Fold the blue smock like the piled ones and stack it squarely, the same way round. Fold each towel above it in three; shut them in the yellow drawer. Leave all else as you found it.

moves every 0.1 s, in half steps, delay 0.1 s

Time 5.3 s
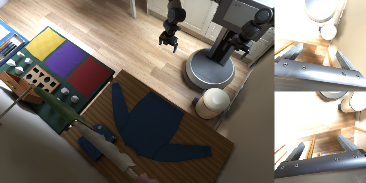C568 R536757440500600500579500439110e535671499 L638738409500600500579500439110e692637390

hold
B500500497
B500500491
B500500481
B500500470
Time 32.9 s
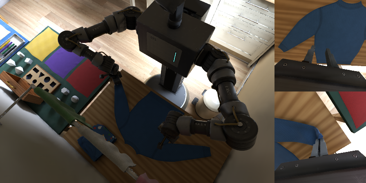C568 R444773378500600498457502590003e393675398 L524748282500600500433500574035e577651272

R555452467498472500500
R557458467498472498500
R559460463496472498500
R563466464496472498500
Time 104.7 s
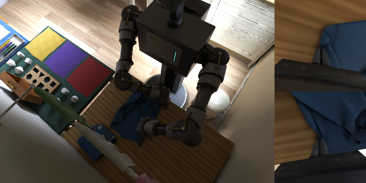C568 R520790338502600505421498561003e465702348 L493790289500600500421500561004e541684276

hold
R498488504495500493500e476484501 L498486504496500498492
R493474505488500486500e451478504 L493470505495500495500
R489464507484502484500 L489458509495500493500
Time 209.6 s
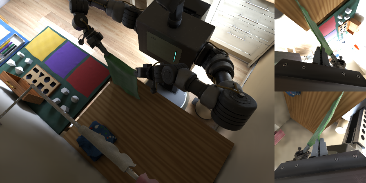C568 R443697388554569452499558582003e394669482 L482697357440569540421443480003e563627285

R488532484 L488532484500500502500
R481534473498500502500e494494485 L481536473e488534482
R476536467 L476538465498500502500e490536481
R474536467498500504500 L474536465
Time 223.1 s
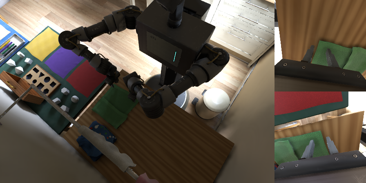C568 R435782381496600496561506579040e390682405 L476782351496600496440494421040e504683308

hold
R496524501 L498522498
R494544501 L497544494
R494546501 L497546496e504552500
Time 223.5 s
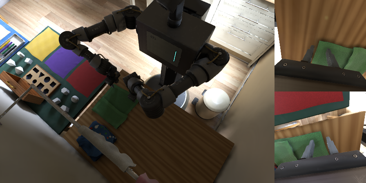C568 R435785381496600496561506579040e390683405 L476785351496600496439494421040e504684308

R498528500 L496528498e506540497
R500512500 L500512500e504524499
L500502498500500500500
hold
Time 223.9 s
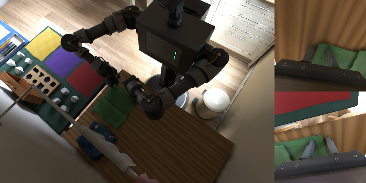C568 R434790381496600495561506579040e390688406 L476790350496600496439494421040e504691307

hold
L500502500
R498502498502500498494 L500502498500500500494
R497502494 L497502494
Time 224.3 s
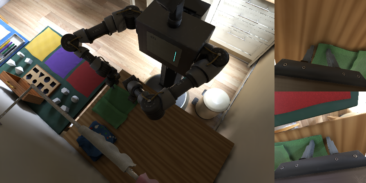C568 R434790381496600495561506579040e390688406 L476790350497600496439495421040e505691307

R493502491500500500500 L493502491500500500494
R493502489500500500494 L491502489500500500494
R491502489 L491502489500500500494
R491504489500500500494 L491502489500500500494
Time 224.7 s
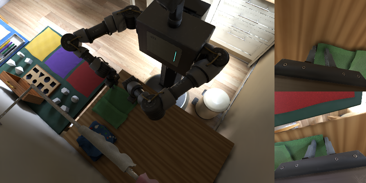C568 R433790380497600496561505579029e390688406 L474790348496600495439494421025e505691307

R493504491 L493504491500500500494
R497504496500500500494 L497504496500500500494
L498504498502500498494
R498504498500500500494 L500504500502500498494
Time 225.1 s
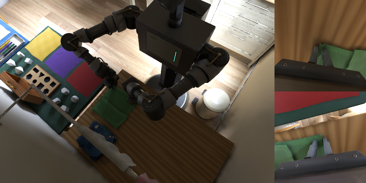C568 R432790378496600496561506579020e390688406 L473790347496600495439494421016e505691307

L500504500500500500496
R498504498500500500494 L502504500500500500497
L502504500500500498497
R498504500502500498495
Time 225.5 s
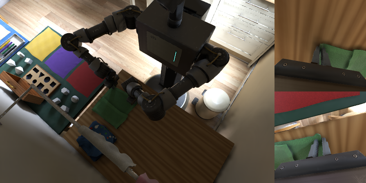C568 R432790378496600495561506579013e390688406 L473790347496600495439494421006e505691306

L502504500500500498497
R500504502500500500497
hold
L502504502500500500504
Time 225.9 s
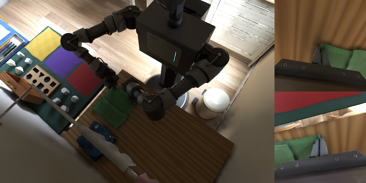C568 R432790378497600495561506579003e390688407 L473790347497600495439494421005e505691307

hold
R500504502502500498497
L502504500
hold
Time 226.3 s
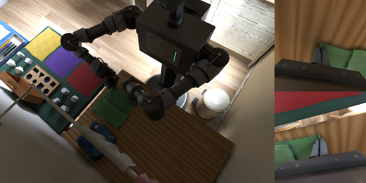C568 R432790378497600495561506579003e389688407 L473790347496600495439494421005e505691307

R500500502 L502498500502500498500
R494474497502500500500 L499472494
R489446493504500499500 L494446487504500497500
R484436486504500499500 L488438480
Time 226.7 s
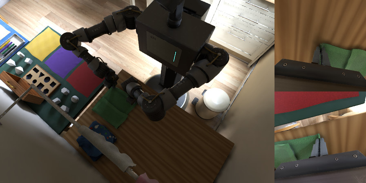C568 R432787377497600496561505579003e389686407 L473787346497600496439495421005e505690306

R484448482504500497500 L489448478504500497500
R482458480504500497500 L487458478504500497500
R480462479506500497500 L485460476505500495500
R477464475506500497500 L481466471505500495500
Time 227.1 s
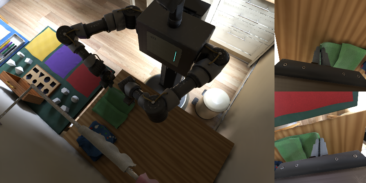C568 R428776374500600499561501579003e389677408 L470776342499600500439499421005e507682302

R474466468504500497500 L478466465504500497500
R472468466505500495500 L476468463506500497500e509470489
R472472466505500495500 L474470463506500497500
R468476462505500493500 L471476460508500497500
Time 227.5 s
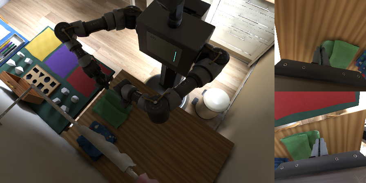C568 R424769367504600502561496579003e389671409 L465769336501600504439504421005e509676300

R465482459503500492500 L469482456508500499500
R463486457503500492500 L468486454508500499500
R463488455503500494500 L468488452508500499500
R463496455503500494500 L468498454506500501500
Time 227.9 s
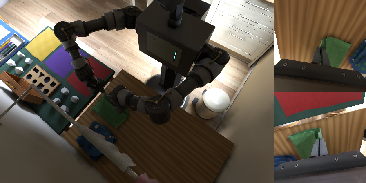C568 R417766359510599504561491579003e390669407 L459766328502599510439509421005e510674299

R465506457500500496500 L468506454506500501500
R465514457500500496500e512508469 L468514454504498500500
R463516457499500496500e512506471 L468514454504498502500
R467522460 L471522458501500504500
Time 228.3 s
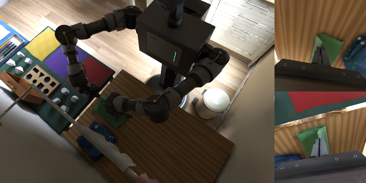C568 R410767350514599505560488579003e392670402 L452767319501599514440512421005e509675301

R470530466496500498500 L473530460501500504500
R472534468496502500500 L474534463500500504500
R470536468494502499500 L474536465499500506500
R475538475 L480536469
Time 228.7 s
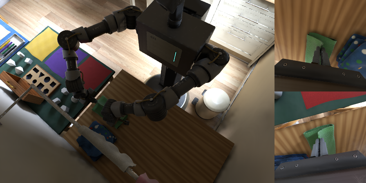C568 R405772343516599502561489579003e394674397 L446772311498599516439511421005e506680304

R482538480496500500500 L485540476500498504500
R486540484 L489538478500498504500
R486536486496500501500 L490536481
R489526491 L494524487498500502500
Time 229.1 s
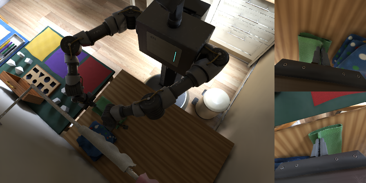C568 R401780338517599499561490579003e396679393 L443779307495599516439510421005e504686307

hold
hold
hold
hold
